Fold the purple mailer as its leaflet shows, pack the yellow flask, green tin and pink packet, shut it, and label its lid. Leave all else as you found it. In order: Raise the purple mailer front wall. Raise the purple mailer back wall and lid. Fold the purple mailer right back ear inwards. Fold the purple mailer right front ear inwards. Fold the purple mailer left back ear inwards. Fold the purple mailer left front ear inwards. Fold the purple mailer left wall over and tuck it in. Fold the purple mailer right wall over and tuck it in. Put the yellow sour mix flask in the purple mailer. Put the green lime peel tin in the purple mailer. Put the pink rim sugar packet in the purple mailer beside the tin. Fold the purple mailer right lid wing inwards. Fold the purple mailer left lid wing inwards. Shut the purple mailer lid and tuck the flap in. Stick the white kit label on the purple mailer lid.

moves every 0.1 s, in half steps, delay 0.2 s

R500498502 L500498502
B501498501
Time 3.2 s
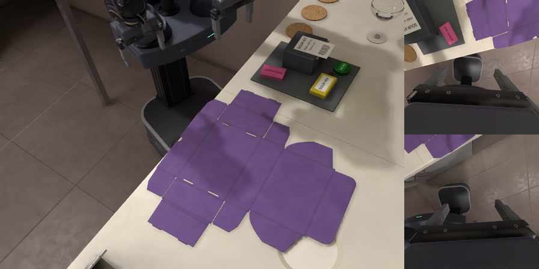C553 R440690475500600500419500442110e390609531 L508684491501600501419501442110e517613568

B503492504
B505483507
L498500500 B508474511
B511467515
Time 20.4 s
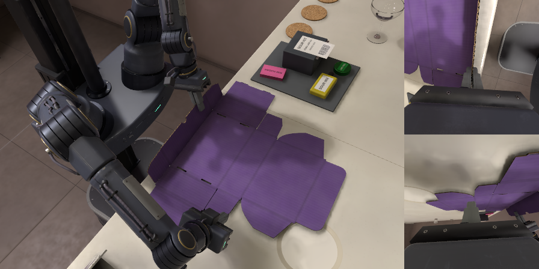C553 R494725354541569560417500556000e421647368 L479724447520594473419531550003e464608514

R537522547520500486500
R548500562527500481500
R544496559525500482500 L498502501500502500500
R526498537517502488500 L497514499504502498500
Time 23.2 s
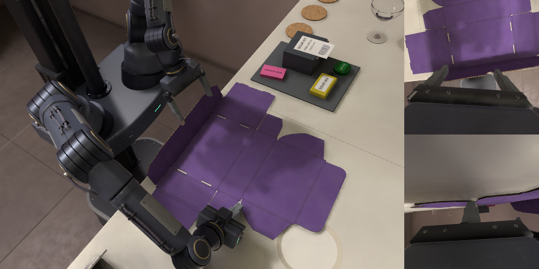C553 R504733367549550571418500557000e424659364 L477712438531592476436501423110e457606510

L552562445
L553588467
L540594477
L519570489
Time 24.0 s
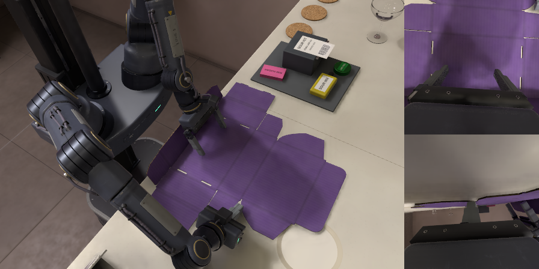C553 R504733367549550571418500557000e424659364 L488734423536590475444500417109e457614477

hold
hold
hold
hold
hold
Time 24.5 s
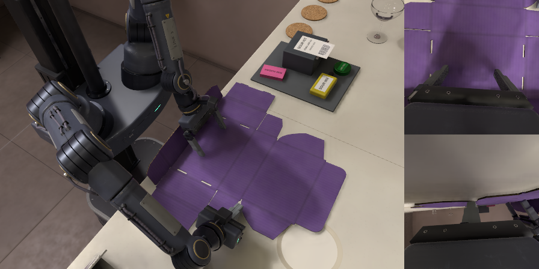C553 R504734367549550571418500557000e424659364 L488734423537590476443501418109e456614476

R500496504
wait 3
R492494488 L484468514
R482492475498500501500 L468426526
R472492467490500507500 L459398530
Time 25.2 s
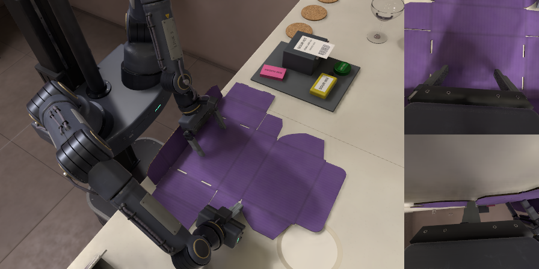C553 R504733367549550571418500557000e424659364 L488734424537590476443501418109e456613479

R467498460478500514500 L452404529500502500460
R465502457473500517500 L433438513507514497460
R466504459473500519500 L419474500515530493460
R477502473482500513500 L438496495523552487460
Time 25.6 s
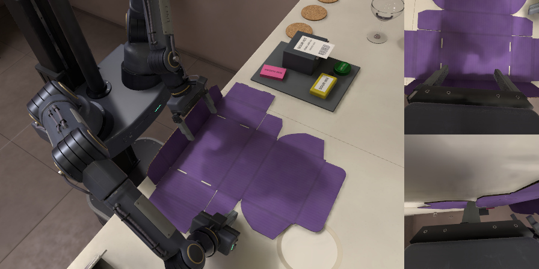C553 R498733359545560566418500557000e422654365 L479716429536590475443500418110e455607499

R491500491 L475500498529568482460
L496500502531578481463
L499500503531580481500
L499498503530580480500
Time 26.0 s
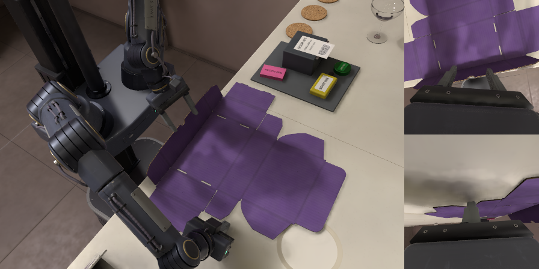C553 R495733354541570559418500557000e422652366 L469714428536591477417519447069e455607498

L499498503530578480500
L499498503530580480500
L494500501528576480500
L459500497524562485500
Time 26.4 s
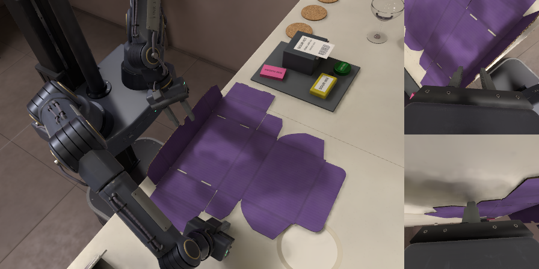C553 R495733354541570559418500557000e422652366 L469714428535591477409539514040e459608498

L428502491520544491495
L445516490512522497500
L489534490
L516546491500500500500
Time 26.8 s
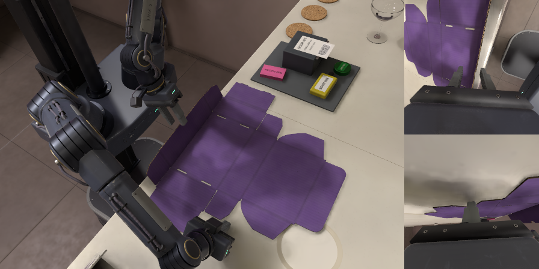C553 R495733354541570559418500557000e422652366 L459716426534591479422540548036e458608493

L518546492
L516544493
L515540493
L509526496
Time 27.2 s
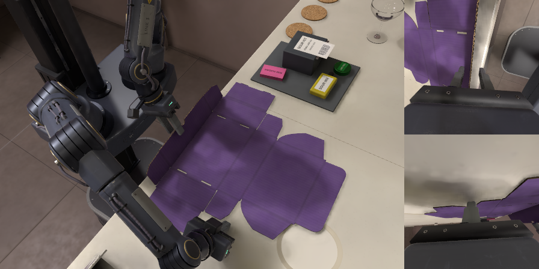C553 R495733354541570559418500557000e422652366 L462724424534592479422540548035e458611484

hold
L501500502
L501498502500500500465
hold
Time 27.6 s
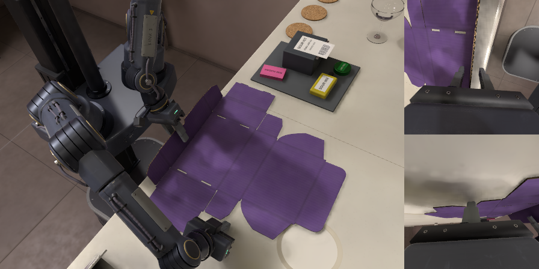C553 R495733354541570559418500557000e422652366 L464729423534591479422540548035e458613481

L499500503
hold
hold
L499498503
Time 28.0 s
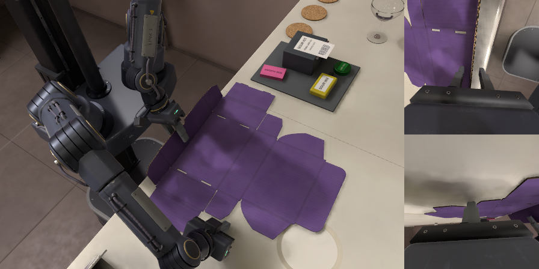C553 R495733354541570559418500557000e422652366 L464729423534592479422540548017e459613481

hold
hold
hold
hold
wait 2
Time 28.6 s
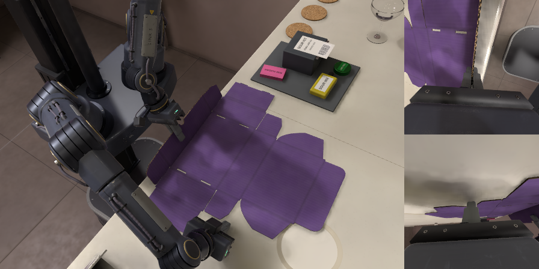C553 R495733354541570559418500557000e422652366 L464729423535591479422540548003e458613481

L499498503498500501500
L496484506494502505500
L494468507486504508500
L493458508484506509500
L493458508484506509500
L494474505490504507500
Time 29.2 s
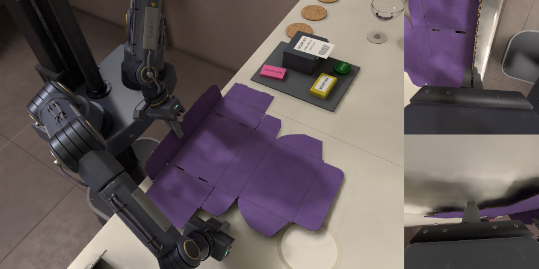C553 R495733354541570559418500557000e422652366 L463724424530591472422540548003e460610489

L500490504
hold
hold
L498498501
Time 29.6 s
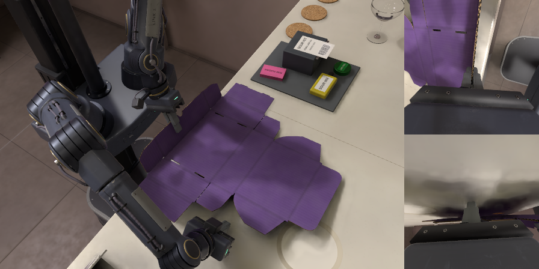C553 R495733354541570559418500557000e422652366 L462720424527591468421540547003e460609494

hold
L496498502498500501500
L497496503
hold
L499498503
hold
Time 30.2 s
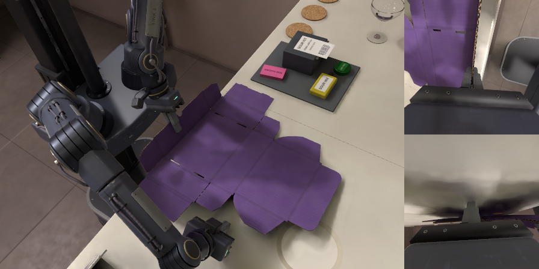C553 R495733354541570559418500557000e422652366 L462720425527591468421540547003e460609495

hold
R513498518508500494500
R526498537518500487500
R532500545524500485500
R532498545523500483500
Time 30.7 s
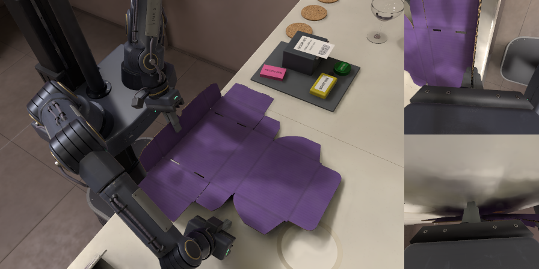C553 R497733358543564563418500557000e423654365 L462720425527591468421540547003e460609495

R533498544521500484500
R530498541520500486500 L498500501
R519498527514500492500 L498510501502500499500
R507498510 L497520499503500497500
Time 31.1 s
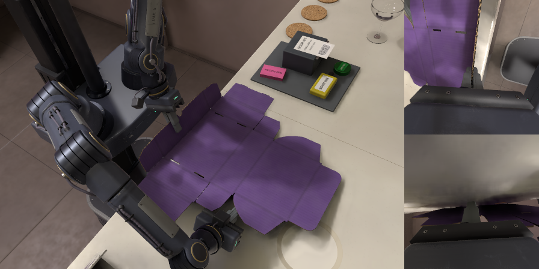C553 R505733367550547573417499556000e424660363 L462720424527591468421540547003e460609495

L497526497505500496500
L496526500508500494527
R499498503 L496516502
hold
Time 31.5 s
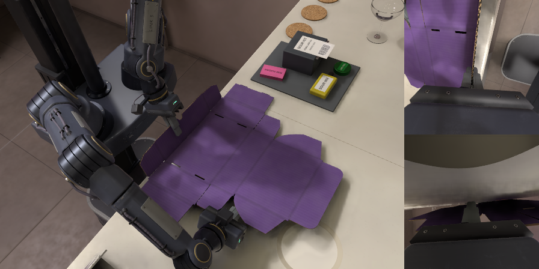C553 R505733368550546574417499556000e424661363 L462725424530591472423541548003e459610487

L499500503
hold
hold
L497492503
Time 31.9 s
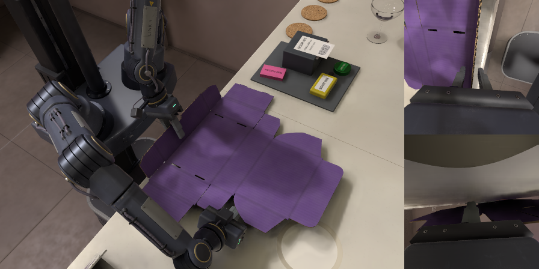C553 R505733368550546574417499556000e424661363 L462726424530591472423541549030e459611487

L488462512
L476428524
L470410531
L478414530500498500540
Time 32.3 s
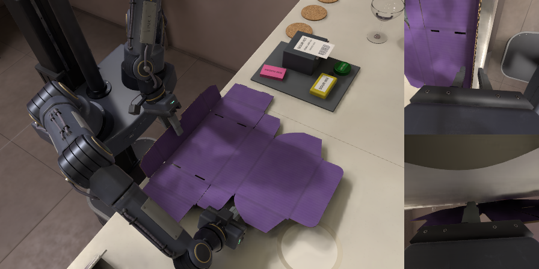C553 R505733367550546574417499556000e424661363 L459718426530591472423541549030e458608494

L523446520498486501540
L565480512493468503540
L560498506485446511540
L526498504476428520540
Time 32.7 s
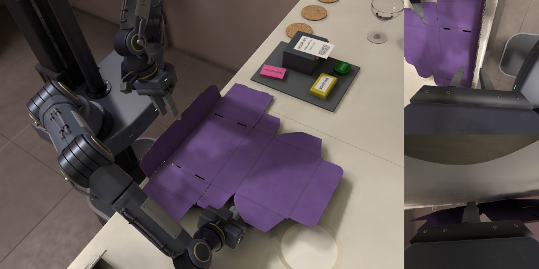C553 R505733368550546574417499556000e424661363 L463707430532591473418541540051e458606507

L501498502472422521540
L496498502471420522531
L498500501471420524500
L499500503470418525500
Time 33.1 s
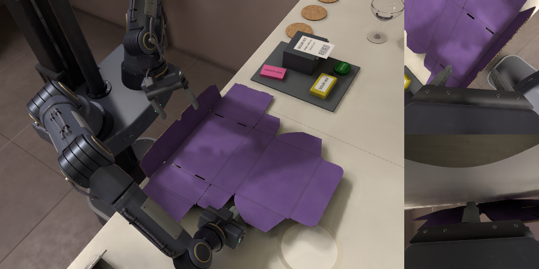C553 R505733368550546574417499556000e424661363 L466707430533591474407527476110e457606508

L501498502471420524500
L505498502472422521500
L539498504478438514500
L574504504485454507500
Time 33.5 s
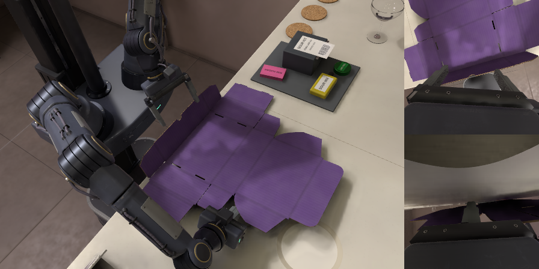C553 R505733368550546574417499556000e424661363 L467707430533591474428507431110e455606508

R499498503 L579526495495474502500
L562552481
L546564470499500498500
L540566473
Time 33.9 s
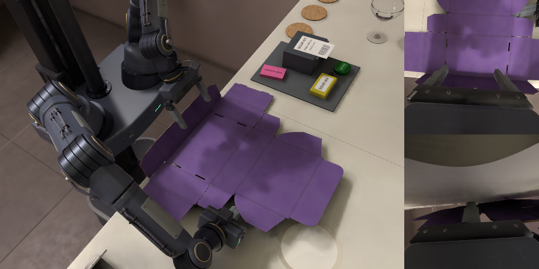C553 R505733368550546574417499556000e424661363 L482714428536590476444500417110e457607501

L530574480
L518576487
L506562495e501524436
L500540500
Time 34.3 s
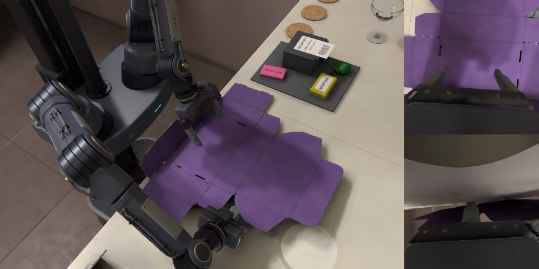C553 R505733368550546574417499556000e424661363 L488729423536590475444500417110e459611485

L497530503
L497526503
L497518503501500502500
hold
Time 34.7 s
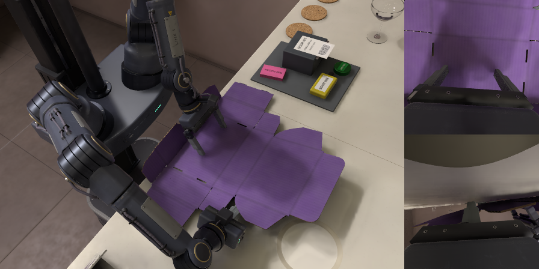C553 R505734368550546574417499556000e424661363 L488734423537589475444500417110e458614477

hold
R504476518505498496500
R506456532508494494500e504484509 L495508504
R500444538508490494500
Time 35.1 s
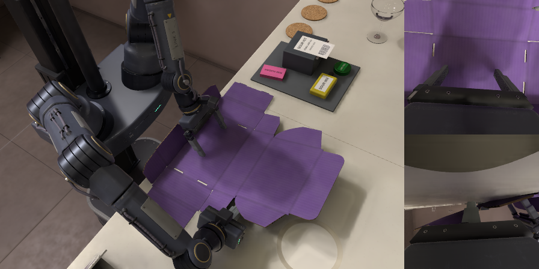C553 R505732368550545574417500556000e424661363 L488734423537590476444501417110e458614477

R490440535506486495500
R478442534505484498500
R471446533504484498500
R462452537502482499500
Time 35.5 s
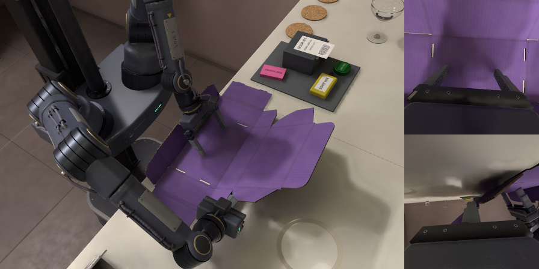C553 R503722373546540579413500550000e423655364 L489734424538590476445501416110e458614477

R457460541502482499500
R455470545503488501500
R454480548503492501500
R452492548
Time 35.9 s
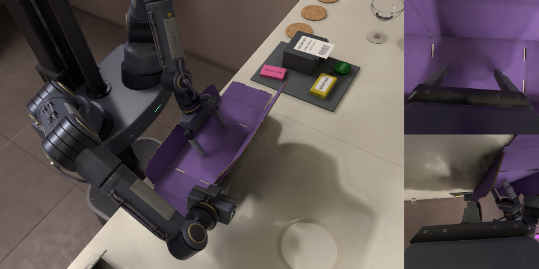C553 R495715380538539584409500541000e419647366 L488734424537590476444501417110e458614477

R453500546
R451508542
R450514540
R454520539
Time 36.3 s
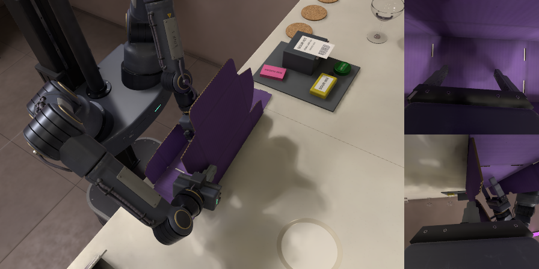C553 R484715389536539584408500540000e412640368 L488734424537590476444501417110e458614477

R457522535
R470516525
hold
hold
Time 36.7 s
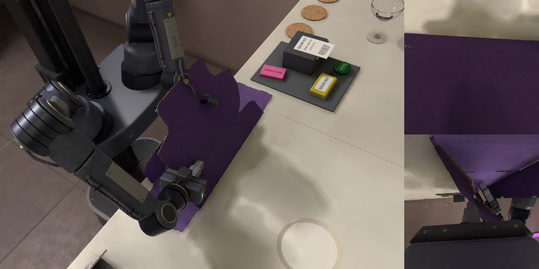C553 R478718393537539584408501540000e409637368 L488734424537590476444501417110e458614477

hold
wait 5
R498504505
R518492492
R543480474501500502500
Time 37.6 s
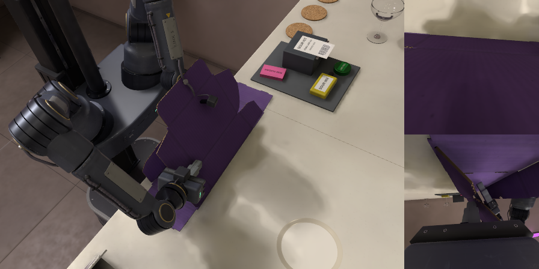C553 R478718393537539585408500540000e409638368 L488734424537590475443501418110e458614477

R558482458498506501500
R557492447496510502500
R546504437491512504500
R536514431484512507500
